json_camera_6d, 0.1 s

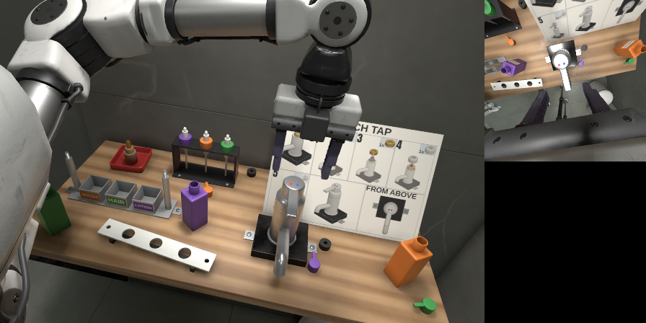R 93 7 492, -8 78 63, 98 17 -10, 65. Base. Camera 557, 8 -78 -62
{"arm": {"position": [0.093, 0.007, 0.492], "rotation": [0.186, -0.605, 0.774, 0.980, 0.174, -0.099], "gripper": 0.065}, "base": [0.000, 0.000, 0.000]}

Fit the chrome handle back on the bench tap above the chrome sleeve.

{"done": true}
